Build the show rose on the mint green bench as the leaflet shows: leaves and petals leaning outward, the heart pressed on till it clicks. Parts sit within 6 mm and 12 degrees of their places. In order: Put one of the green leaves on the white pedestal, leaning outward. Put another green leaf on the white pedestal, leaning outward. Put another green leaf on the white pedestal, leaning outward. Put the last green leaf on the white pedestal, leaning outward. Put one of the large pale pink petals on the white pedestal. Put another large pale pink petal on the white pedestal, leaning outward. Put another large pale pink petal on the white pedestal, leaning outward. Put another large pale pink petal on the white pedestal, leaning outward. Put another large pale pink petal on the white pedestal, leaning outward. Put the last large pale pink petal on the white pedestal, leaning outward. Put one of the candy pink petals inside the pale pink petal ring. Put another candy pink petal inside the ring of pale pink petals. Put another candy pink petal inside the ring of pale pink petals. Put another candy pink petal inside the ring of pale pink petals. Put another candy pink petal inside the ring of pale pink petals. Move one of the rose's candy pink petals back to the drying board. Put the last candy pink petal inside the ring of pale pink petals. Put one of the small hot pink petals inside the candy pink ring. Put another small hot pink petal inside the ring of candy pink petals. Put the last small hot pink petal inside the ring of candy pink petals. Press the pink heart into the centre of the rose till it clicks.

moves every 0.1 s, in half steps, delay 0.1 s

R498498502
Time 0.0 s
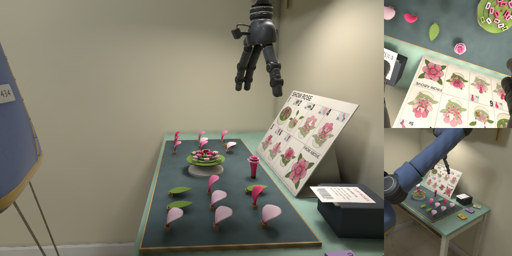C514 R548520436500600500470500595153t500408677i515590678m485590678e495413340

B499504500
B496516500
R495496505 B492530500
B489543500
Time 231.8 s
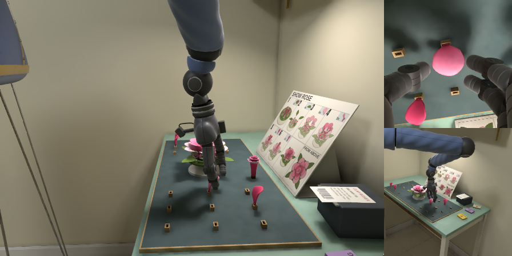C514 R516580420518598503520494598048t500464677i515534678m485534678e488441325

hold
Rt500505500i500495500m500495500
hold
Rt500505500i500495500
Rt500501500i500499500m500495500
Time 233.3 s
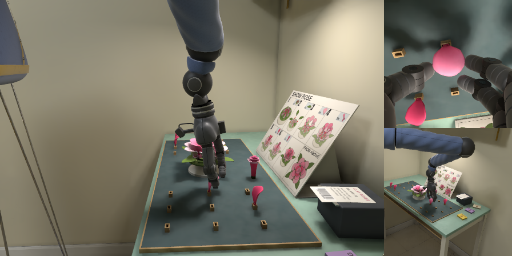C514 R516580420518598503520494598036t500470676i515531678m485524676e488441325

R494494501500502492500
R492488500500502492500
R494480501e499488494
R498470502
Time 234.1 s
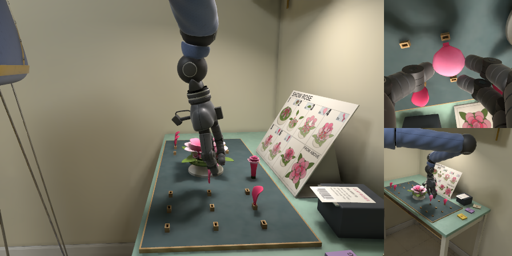C514 R516568420522598503520493598036t500470676i515532678m485524676e488436323

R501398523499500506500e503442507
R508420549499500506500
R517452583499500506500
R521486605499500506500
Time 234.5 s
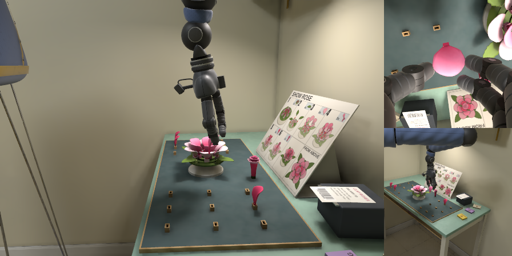C514 R517550427518598503520493598036t500470676i515532678m485524676e489425325

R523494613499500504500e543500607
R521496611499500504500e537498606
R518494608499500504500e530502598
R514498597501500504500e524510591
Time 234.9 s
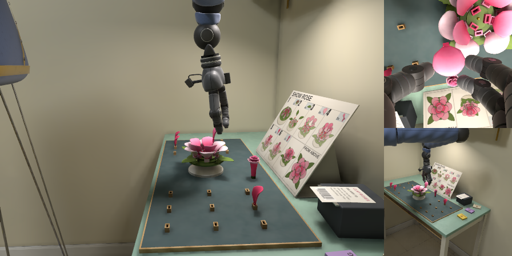C514 R523549450514599502520495598036t500470676i515532678m485524676e497424347

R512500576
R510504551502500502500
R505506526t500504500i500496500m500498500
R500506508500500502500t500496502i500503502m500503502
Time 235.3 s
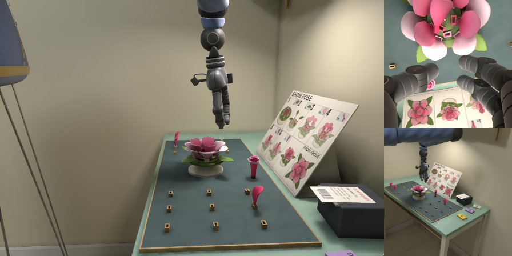C514 R526550465511599502521495598025t500476674i515523676m485524676e501425364

Rt500496502i500503502m500502502
Ri500503501
Rt500497501i500503500m500502500
R495498503500492500500t500492500i500508500m500508500
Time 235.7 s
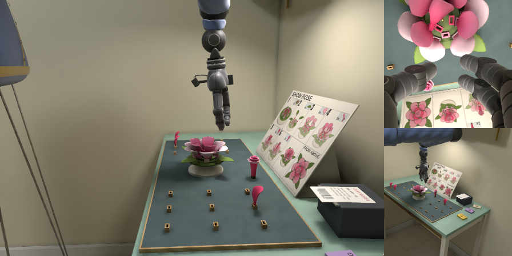C514 R526551465511599502521496598030t500473676i515525678m485526678e502426365

R491498504500480500500
R483500504500458498500
R476502507500434498500e498490491
R469502510500418498500
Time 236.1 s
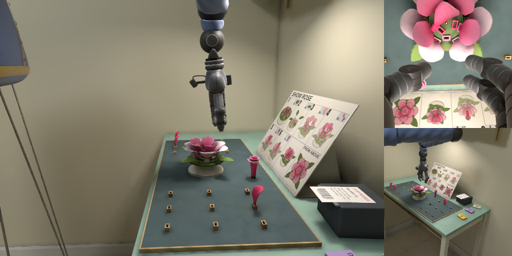C514 R523552466510599505498496600045t500465676i515533678m485533678e502426364

R467500511500408498500
R467502511502406500500e498490491
R467504511502404500500e498486498
R467504511502404500500e498486498
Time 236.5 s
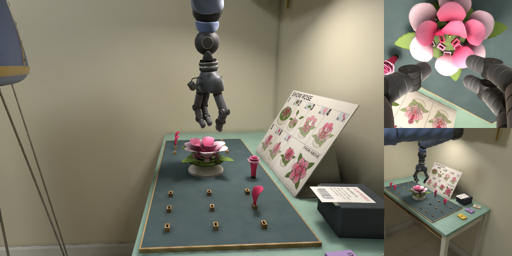C514 R517553468506599511435496576046t500465676i515533678m485534678e501422362

R467504511502404500500e500488502
R469500512502404500500e501484515
R468502514502404500500e503482525
R466504513502404500500e503484533
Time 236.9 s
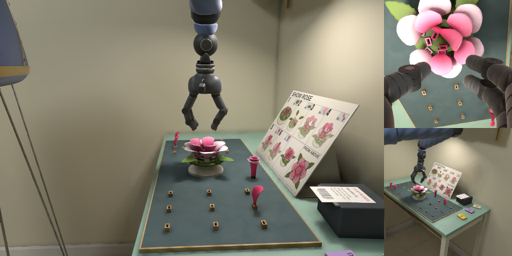C514 R510554471497599513401495514046t500465676i515533678m485534678e501418364

R466504513502404502500e504480540
R469508512502410502500e504484550
R473512513502418502500e503486552
R480512508500442502500
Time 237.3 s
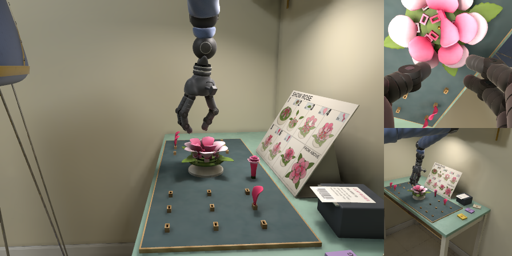C514 R503556473488599509415494447046t500465676i515533678m485534678e502413373

R489510504500474500500
R496506501500492500500
hold
hold
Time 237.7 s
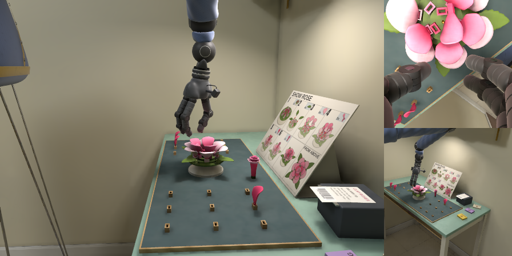C514 R502559474485599506428494431046t500465676i515533678m485534678e502412379

hold
R496506501502502498500
R494514499505502497500
R495522497505502497500
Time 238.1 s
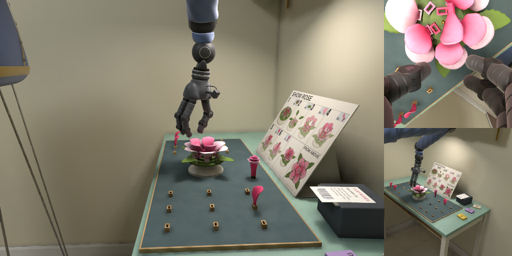C514 R501560474486599508427495432046t500465676i515533678m485534678e502413378

R498524500505502497500
R498522502
R498516502
R496510501
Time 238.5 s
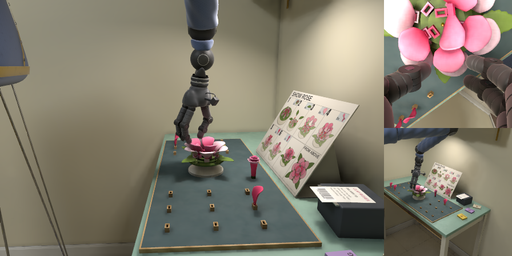C514 R501565473487599510426498433046t500465676i515533678m485534678e503417376

R496506501
hold
hold
hold
R500496502t500504500i500495500m500494500
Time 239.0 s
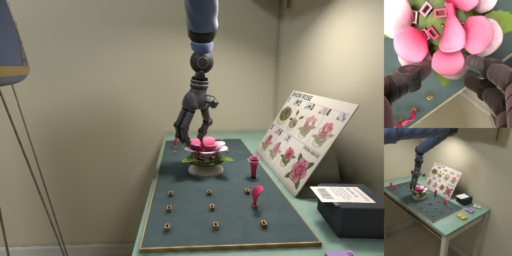C514 R501567473488599510426498433046t500465676i515533678m485534678e503419376

hold
R500496502t500504500i500495500
Rt500501500i500499500m500499500
Rt500503499i500496499m500499499
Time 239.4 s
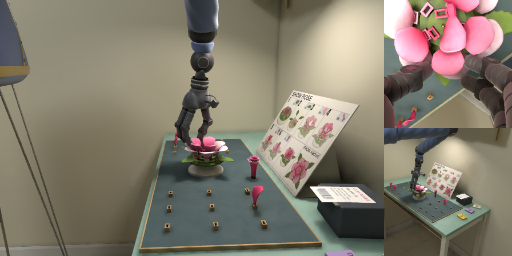C514 R501566473488599510426498433040t500467677i515531679m485528678e503418376

Rt500506498i500494498m500497498
Rt500507498i500493498m500496499
Rt500508498i500492498m500496499
hold
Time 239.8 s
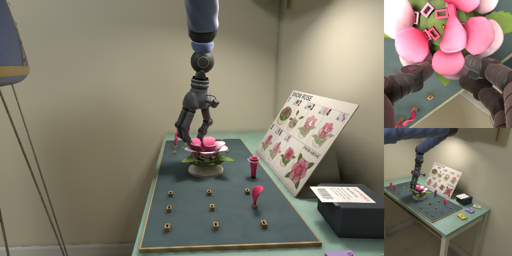C514 R501566473488599510426498433037t500469676i515531678m485525677e503418376

hold
R498496500500498500500t500506499
R498494500500496500500
R496488501498496498500
R493484503497498495500
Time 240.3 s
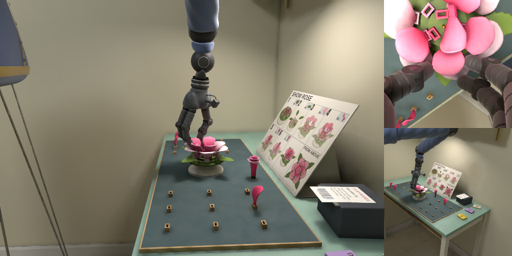C514 R502566473487599510427498431036t500469676i515531678m485523677e503418376

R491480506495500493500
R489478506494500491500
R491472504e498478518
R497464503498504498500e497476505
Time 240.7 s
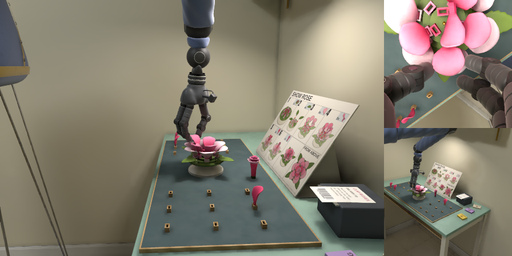C514 R500563474492599507428499431035t500469676i515531678m485523677e502415379

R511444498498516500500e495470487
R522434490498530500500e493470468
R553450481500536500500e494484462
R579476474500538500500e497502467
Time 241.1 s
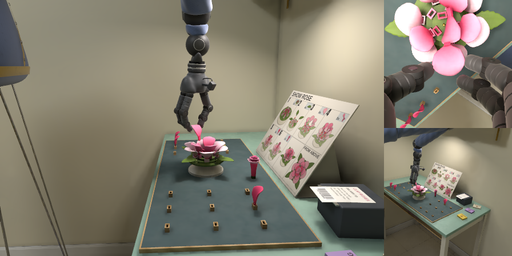C514 R503552473494600507420500440035t500469676i515531678m485523676e501407376

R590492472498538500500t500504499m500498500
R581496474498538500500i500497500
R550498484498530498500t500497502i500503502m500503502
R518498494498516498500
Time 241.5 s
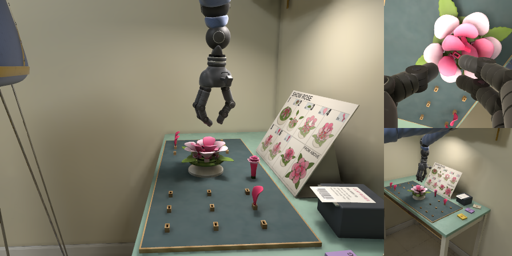C514 R521549467496600508406499465024t500476675i515523677m485522676e501408370

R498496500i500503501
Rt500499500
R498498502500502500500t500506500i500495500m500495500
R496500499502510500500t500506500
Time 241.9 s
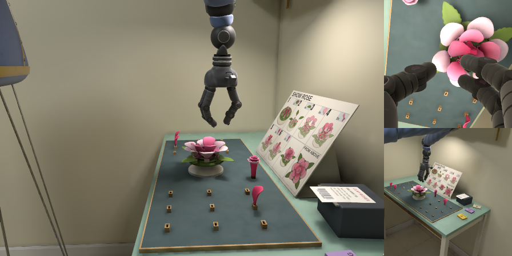C514 R523549466497600508404499472031t500473677i515526678m485526678e501409369

R492502498506524499500i500495500m500494500
R486504499511542496500t500505500i500495500m500494500
R480506498513558495500t500505500i500495500m500495500
R474508497516568493500t500503499i500498499m500498499e492538441
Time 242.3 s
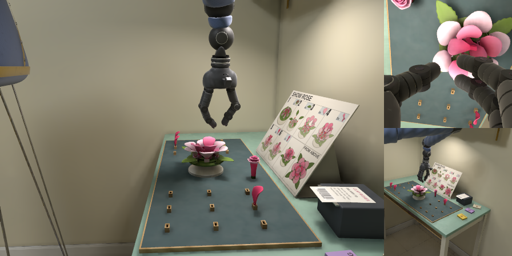C514 R523550466500599512401501489019t500479677i515520678m485519678e500413363

R474508497516574491500t500501500i500499500m500498500e491536445
R474508499515576487500t500502499i500498499m500498499e494536462
R473510500513578486500t500505499i500496499m500496499e499534485
R475508501512574484500m500496499e505532507
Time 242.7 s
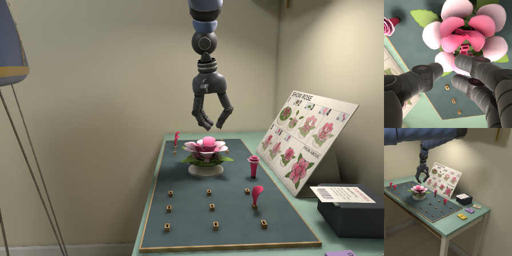C514 R518552465515597519409506542012t500482676i515517678m485516678e499420353

R475508501510570484500
R475510501507566485500t500497501i500501501m500502501e515536546
R477512503503564484500e515534573
R481510502501562484500t500497501e517520594
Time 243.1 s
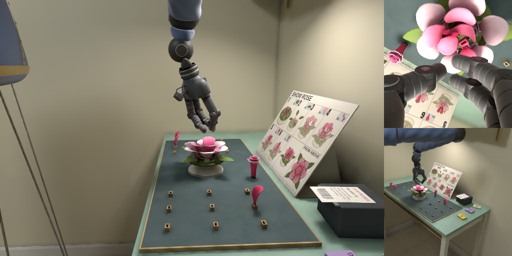C514 R514555465534593514444509582005t500486676i515514677m485513677e500426358

R479512504499562485500
R479516504497560485500
R481526504495552487500
R487528503494542489500e498470633
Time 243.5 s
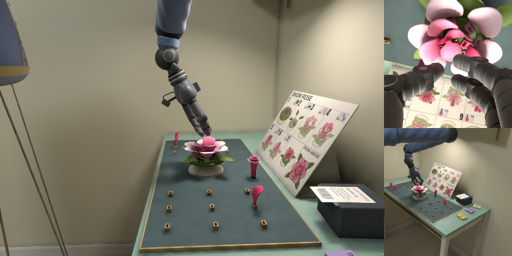C514 R510558464546589496487511599010t500483676i515515678m485515678e503430380

R492524498495526493500e496452605
R498508502e495464552
R495506497e498490512
hold
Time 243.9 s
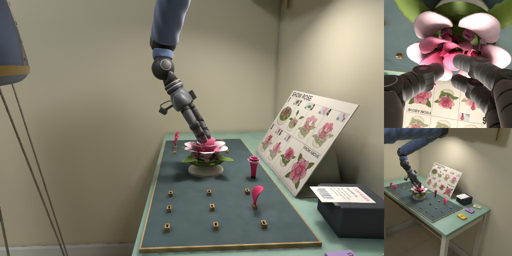C514 R509564464549586485507513599010t500483677i515515678m485515678e503425400

hold
hold
hold
hold
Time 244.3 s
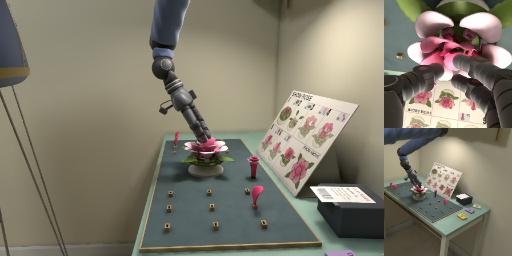C514 R509563464549586485507513599010t500483677i515515678m485515678e503424401

R498500502500502502500t500502500i500499500m500499500e500498498
R500502500501502504500t500504499i500497499m500496499e500490498
R504504499503502507500t500501500i500499500m500498500e501494484
R506506499504504511500
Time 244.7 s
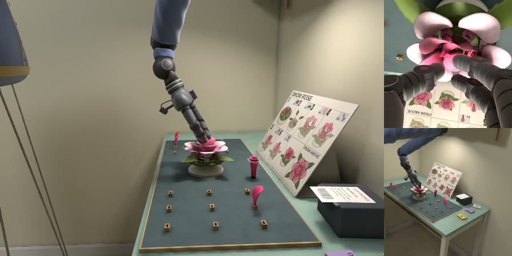C514 R509563464547587485508513599008t500485676i515515678m485515678e503422401

R509506498505506513500
R511506498507508514500
R509508498507506514500
R506506501506506511500
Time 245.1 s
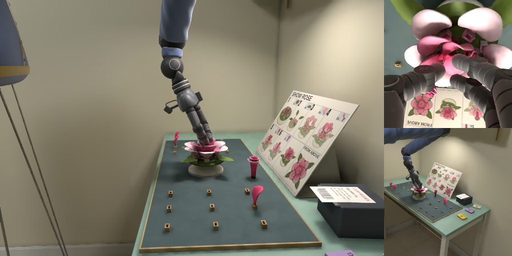C514 R511566464539591486511511599007t500485676i515514678m485514678e503423394

R502504500504504509500
R502502500503502505500
hold
hold
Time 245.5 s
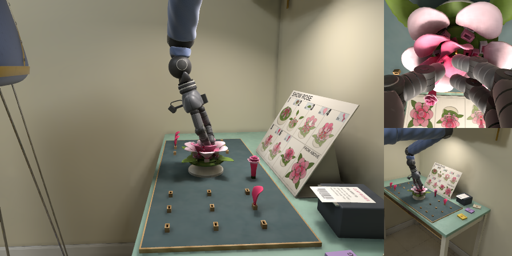C514 R513567463532594488513508599007t500485676i515514678m485514678e504425389

hold
R498498502
R496500501
R494502499
R494504499
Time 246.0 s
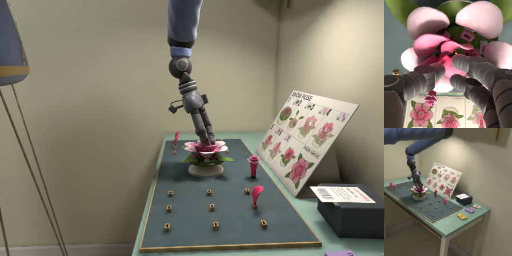C514 R513568463532594488514508599007t500485676i515514678m485514678e504425388

R494504499498500500500
R496504501
R496502501
R496502499
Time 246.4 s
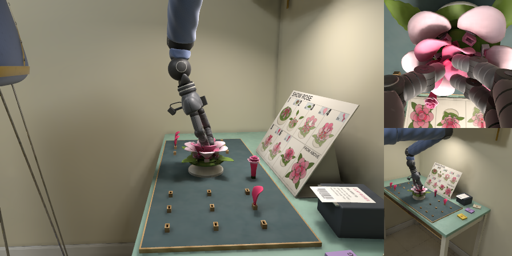C514 R512569463532594487514509599007t500485676i515514678m485514678e504426389

R496500499
hold
Ri500499500
hold
hold
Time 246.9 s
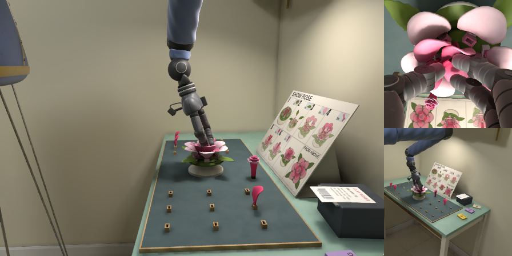C514 R512569463532594487514509599007t500485676i515514678m485514678e504426389

hold
R496500501500502500500
R496500501502504498500
R494498501504504499500
R494498501506506499500
R496500501506506499500
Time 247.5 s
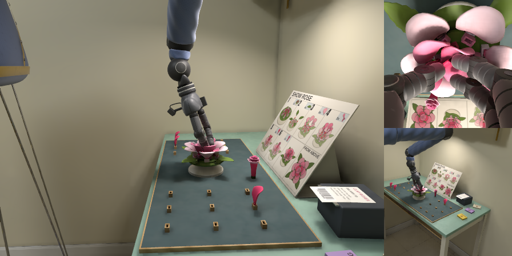C514 R512569463532594488516507598007t500485676i515514678m485514678e504427388

R496500501504506499500
R495498503504506499500i500500501e500504492
R495498503504504501500
R496498501504502501500
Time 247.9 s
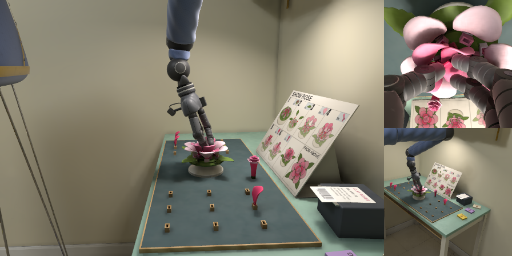C514 R511570463533594491521503598007t500485676i515514678m485514678e504427386

hold
hold
R498498502t500505498i500495498
hold
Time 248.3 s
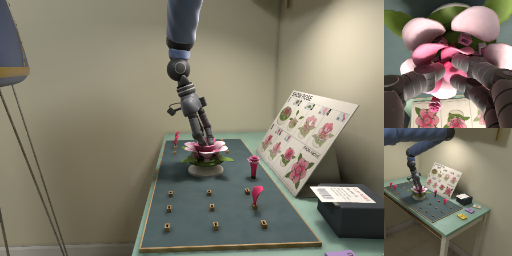C514 R511570463532594492522501598007t500485676i515514679m485514678e504427384

Rt500505498
Rt500504499
hold
hold
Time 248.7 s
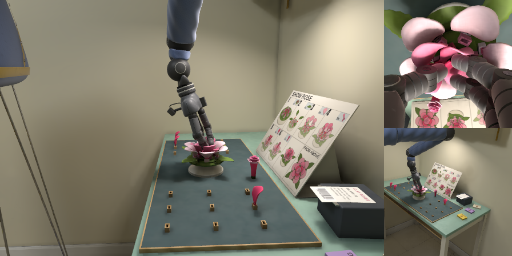C514 R511570463532594492522501598003t500488675i515513678m485514678e504427384

hold
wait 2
Rt500504499
hold
hold
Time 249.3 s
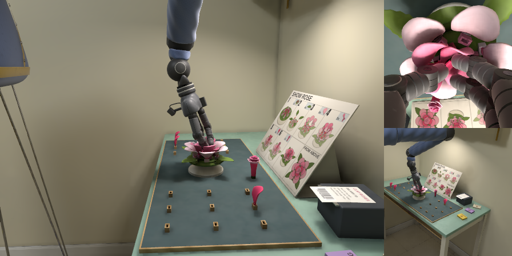C514 R511570463532594492522501598002t500490675i515514678m485514678e504427384

hold
Ri500495498
hold
hold
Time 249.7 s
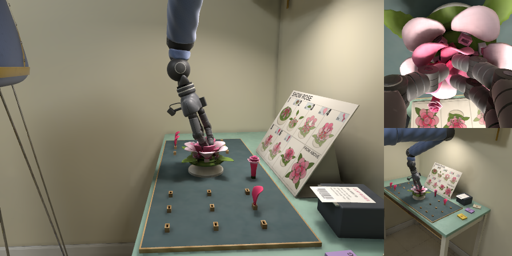C514 R511570463532594492522501598001t500490675i515514679m485514678e504427384

hold
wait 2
R498496502
R498494502
R498492502
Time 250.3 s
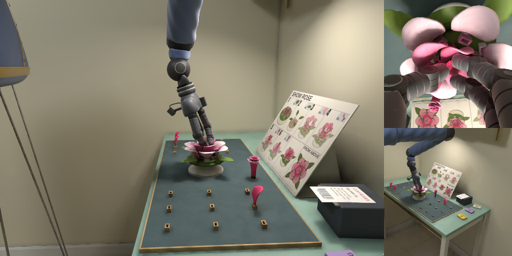C514 R511569463532594492522501598001t500490675i515514679m485514678e504427384

R498492502
R498492502
hold
hold
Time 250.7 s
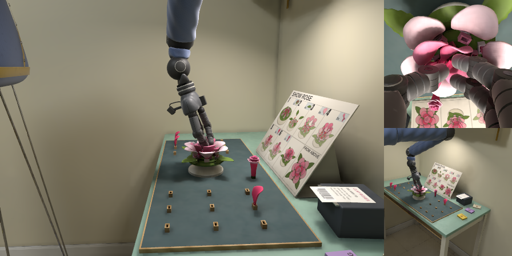C514 R511568463532594492522501598001t500490675i515514679m485514678e504427384

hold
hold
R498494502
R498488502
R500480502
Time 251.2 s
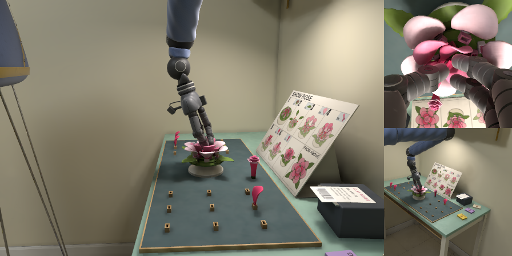C514 R511568463532594492522501598001t500490675i515514679m485514678e504426384

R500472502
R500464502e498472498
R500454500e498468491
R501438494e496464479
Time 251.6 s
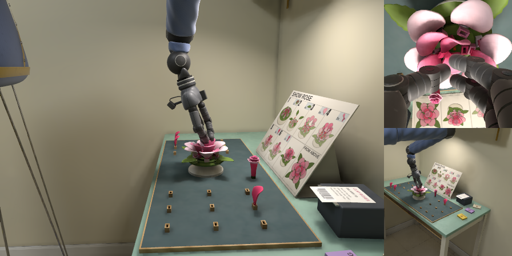C514 R512563463532594492522501598000t500493674i515510677m485514678e503422383

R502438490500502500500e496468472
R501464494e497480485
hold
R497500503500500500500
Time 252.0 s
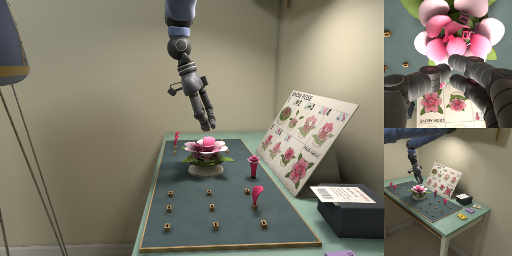C514 R513553462532594492522500597000t500493674i515509677m485514678e503415379

R497498503
hold
Rt500492502i500504501
R498500502i500505501m500501500
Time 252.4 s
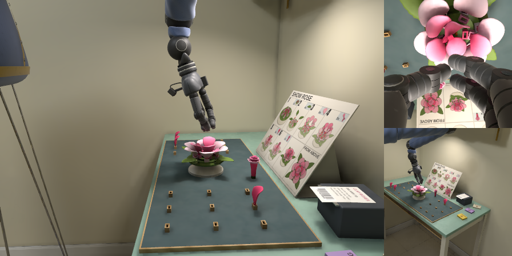C514 R513553462532594492522500597000t500493674i515509677m485514678e503415379

R500504502t500493502
R499510504502500502500
R501516504502502502500
R503522505502502502500
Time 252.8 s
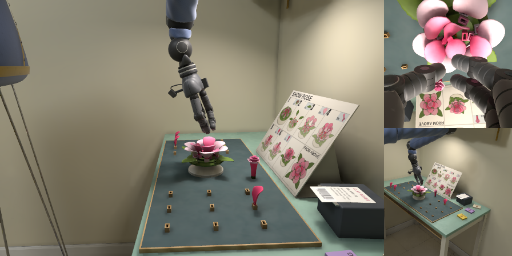C514 R513555462531595493523500597007t500485676i515514678m485514678e503416379

R505526507503502505500
R505530507503502505500
R503530505503502503500
R499526504503502503500
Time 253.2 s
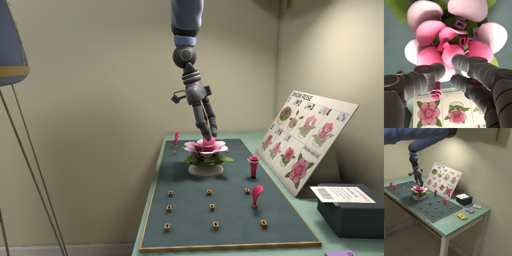C514 R514561463528596494524499597007t500485677i515514678m485514678e503421379

R494524501e501520496
R490520500e500516498
R490512500e500512498
R492506500
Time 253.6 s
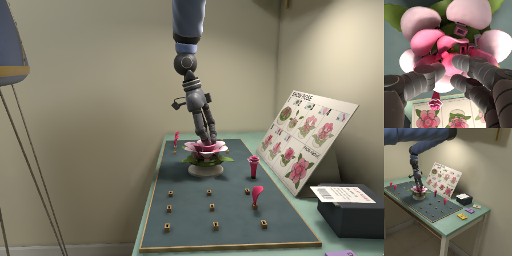C514 R513567463527596495525498597007t500485677i515514678m485514678e503425379

R494502501
hold
hold
R498500502
R496500501
